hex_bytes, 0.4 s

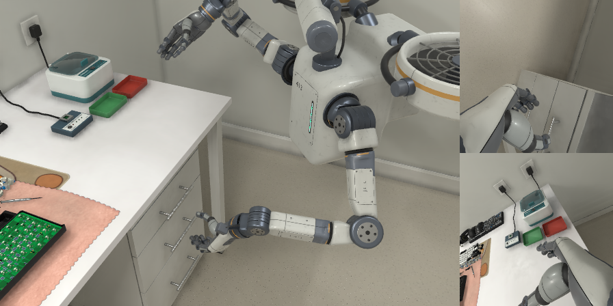R -179 603 1261, -42 50 -76, -64 42 64, 96, tips 15 -12 123, 21 106 124, 4 106 125, -13 107 122, -28 104 102. L -110 979 913, -68 15 72, 23 -89 40, 56, tips 15 -12 125, 21 -83 126, 4 -84 125, -12 -84 122, -27 -85 109. Camera 1253, -1 62 79, 100 2 0

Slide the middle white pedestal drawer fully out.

8008008008008008000008008008008008008008008008008008008008008008004D9555A3C7FB95D5B892A8007B38017FF84080080184280180084680080284C801
